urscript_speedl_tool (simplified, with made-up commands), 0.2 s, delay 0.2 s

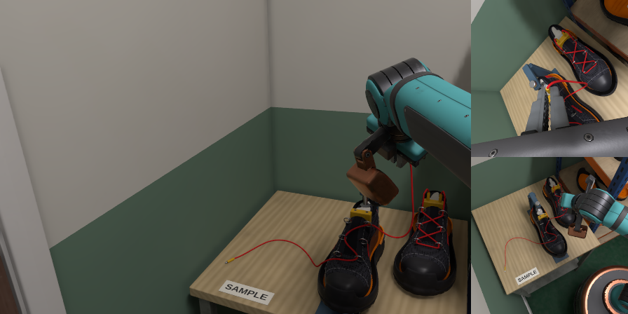R 299 318 754, 27 74 61, 56 40 -73, 5. Camera 615, -2 36 93, 100 7 0

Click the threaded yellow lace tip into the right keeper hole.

speedl(in_tool([-0.083, -0.070, 0.130, -0.07, -0.03, -0.65]), a=5)
rq_move(254)
